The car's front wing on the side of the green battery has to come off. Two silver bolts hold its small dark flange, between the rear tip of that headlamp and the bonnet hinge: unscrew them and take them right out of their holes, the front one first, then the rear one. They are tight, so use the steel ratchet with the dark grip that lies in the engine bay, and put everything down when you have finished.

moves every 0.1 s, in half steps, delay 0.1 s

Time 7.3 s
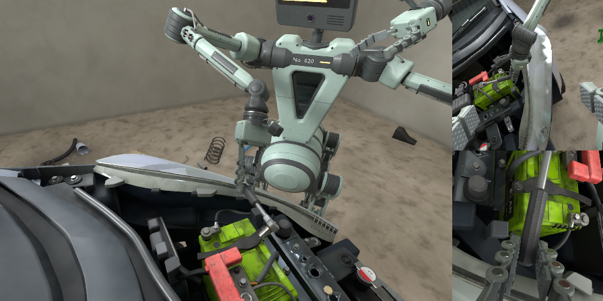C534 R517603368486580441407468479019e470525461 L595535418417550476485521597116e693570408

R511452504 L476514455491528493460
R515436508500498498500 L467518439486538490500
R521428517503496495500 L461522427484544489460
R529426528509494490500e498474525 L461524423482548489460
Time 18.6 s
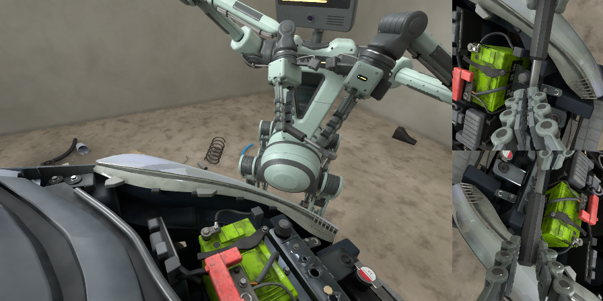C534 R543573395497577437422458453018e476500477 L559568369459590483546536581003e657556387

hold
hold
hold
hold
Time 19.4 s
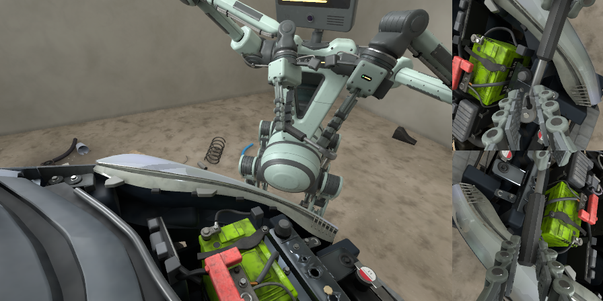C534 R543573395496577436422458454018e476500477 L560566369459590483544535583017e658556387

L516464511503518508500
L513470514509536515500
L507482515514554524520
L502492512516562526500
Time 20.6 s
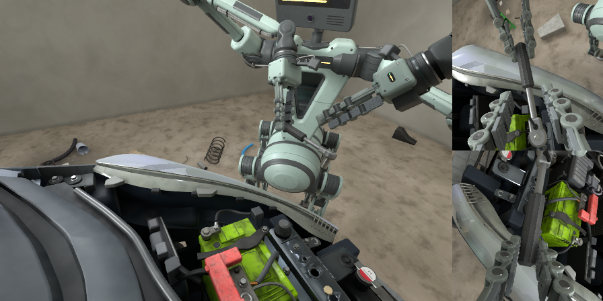C534 R543573395496577436422458454018e476500477 L563559375440572535578542546037e658566388

hold
R489496506500502498500
R474494513499506496500e476512524
R453490524501510492500e461520545
R434486531500514490500e450526567
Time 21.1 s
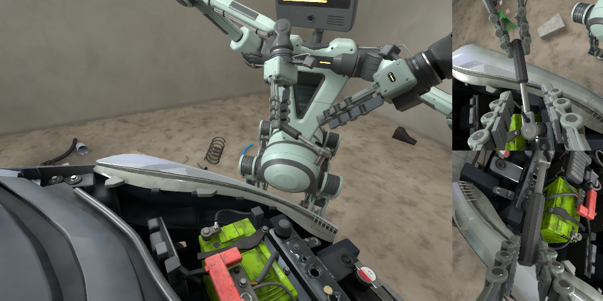C534 R537572398496578437419461457018e471502483 L563559375440572535578542546037e658565388

R418482540502518489500e445536584
R406480544502522488500e445548596
R402478547502522486500e448558604
R402478547502522488500e458564598
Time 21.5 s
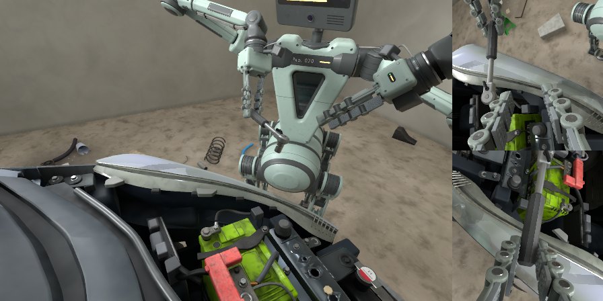C534 R514567409495579439409471470018e459513504 L563559375440572535578542546037e658565388

R402480547504522487500e467572591
R400480547504522487500
R400478545502522488500
R402478547502522488500
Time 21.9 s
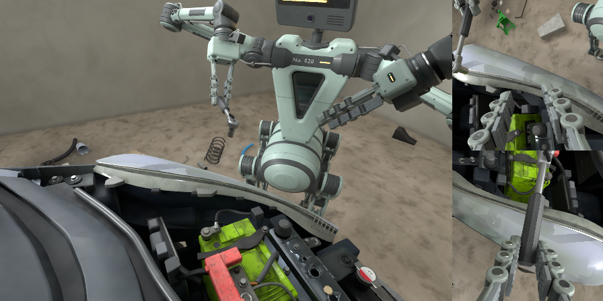C534 R492563419494581442403482485018e453530524 L563559375440572535578542546037e658566388

R400480547504522487500
R400480545504522487500
R400478545502524488500
R404478546502522488500
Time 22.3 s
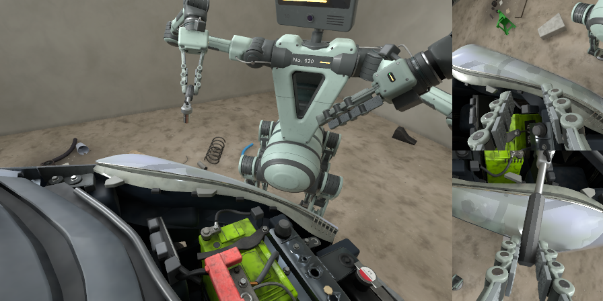C534 R473559428494583444400492499018e452545535 L563559375440572535578542546037e658566388

R414480541502520489500
R427484535503518491500
R447488525503512495500
R466490516502508498500
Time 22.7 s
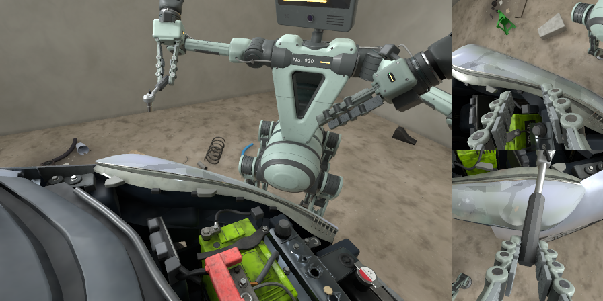C534 R457556437493585447401499512018e453552538 L563559375440572535578542546037e658566388

R483494507 L500500500
R494496501
hold
R500498500498500500500
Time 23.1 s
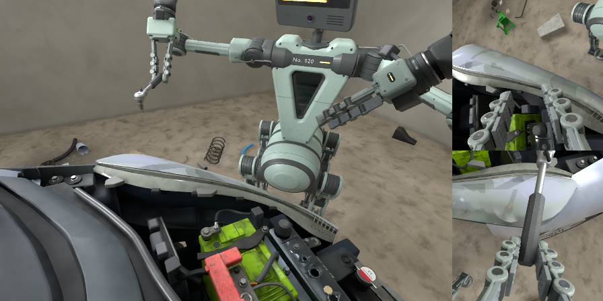C534 R455556437493585448401499513018e453553538 L563559375440572535578542546037e658566388

hold
hold
hold
R498500500
R496500501498502500500
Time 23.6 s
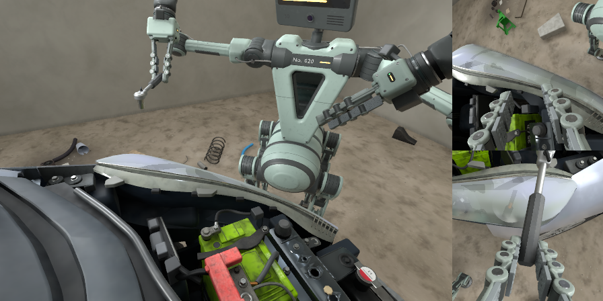C534 R455556437493585447401500513018e453553539 L563559375440572535578542546037e658566388

R496502501498504500500
R494502501500504500500
R492502501500504500500
R490504502498506500500
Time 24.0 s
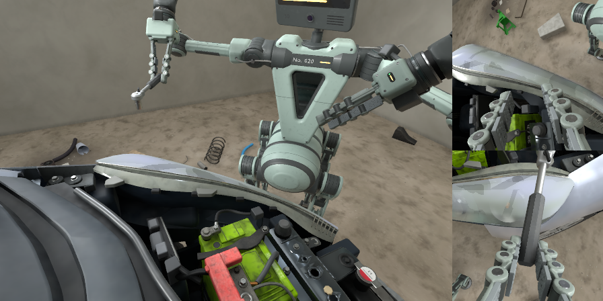C534 R454556437491585447401500516018e453553539 L563559375440572535578542546037e658566388

R490504502498506500500
R490506502500506500500
R490506500500508500500
R488508498498508500500
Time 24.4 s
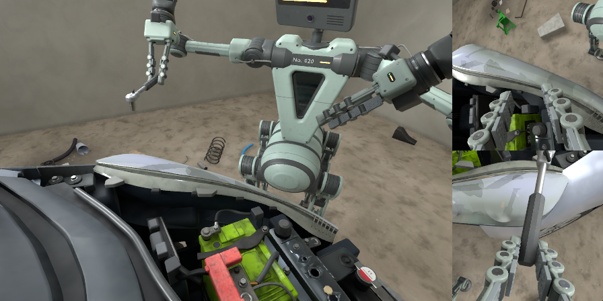C534 R451558437488585448402500522018e453554539 L563559375440572535578542546037e658566388

R488508498498506500500e499512494 Le498500500
R489508498500508500500e497512492 Le500498500
R489506496500508500500e496512488
R491510493498508500500e498510490
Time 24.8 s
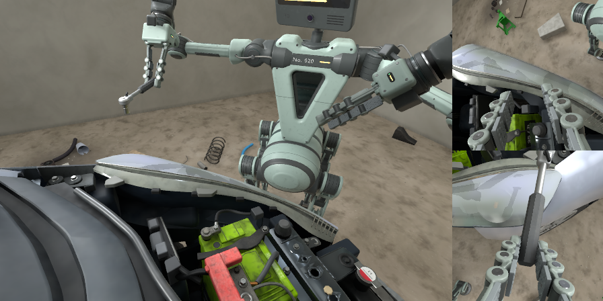C534 R449560437485585449404500527018e452556538 L563559375440572535578542546037e658566388

R492510489498508500500e497506494
R494508489498506500500e499500492
R494506489498506500500e499494496
R496508487500506500500e499490496 Le502498500
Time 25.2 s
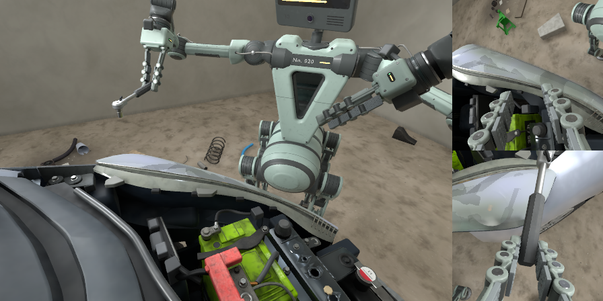C534 R447563434483585450406500533018e452556537 L563559375440572535578542546037e658565388

R498506486e502482502
R499500492498502502500e500494500
R499500494498502500500e495522483 Le500498498
R500502488498504500500e489546461
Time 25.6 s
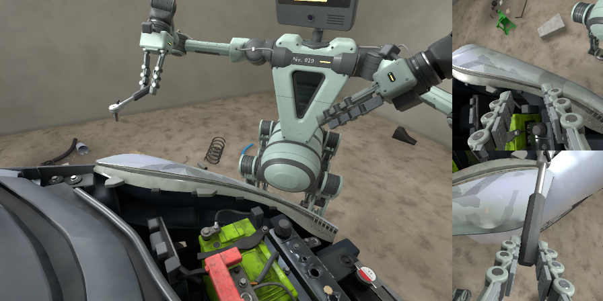C534 R446563432481585450406500535018e452555536 L563559375440572535578542546037e658565388

R500504478498504500500
R503504471500506500500e490536441
R505500469500506500500e491520449
R505496467498506500500e494498464
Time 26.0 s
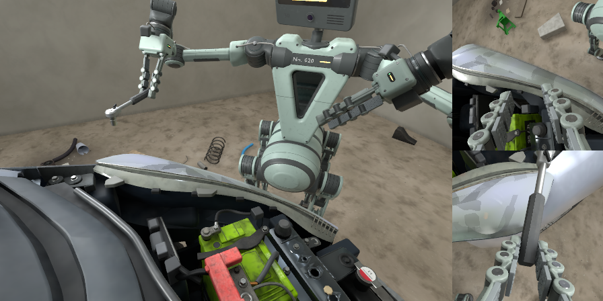C534 R447565426479585452408500539018e450563524 L563559375440572535578542546037e658565388

R505494471e496486476
R506492475498504500500e496484478
R502490477e497478482
R503488479498504502500e497476484
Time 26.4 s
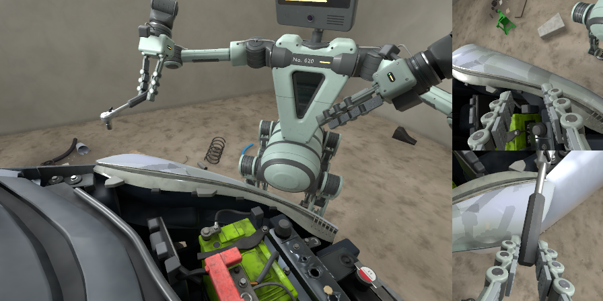C534 R448563420478585452409500542018e449560518 L563559375440572535578542546037e658565388

R503488481496504501500e498478490
R503488483498504500500e498480488
R502486486498504500500e498478486
R500484486498504500500e498478488
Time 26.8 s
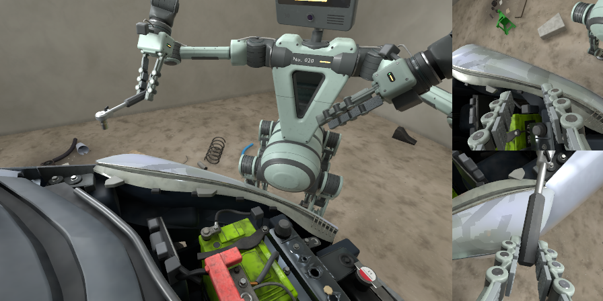C534 R448561416476585453411499545018e448556515 L563559375440572535578542546037e658565388

R498486488498504500500e501478492 Le496502499
R498488490498504500500e501480496
R499486492498504500500e501484494
R499486494498504500500e501484494
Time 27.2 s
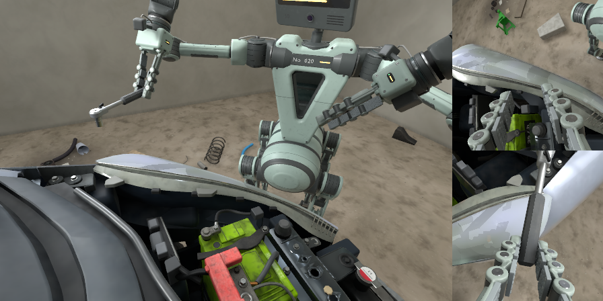C534 R448558414475585453412500548018e448552513 L563559375440572535578542546037e658566388

R497488496498504500500e501484496
R497490496e502484498
R498492498500502502500e501486496
R498494498e501492494
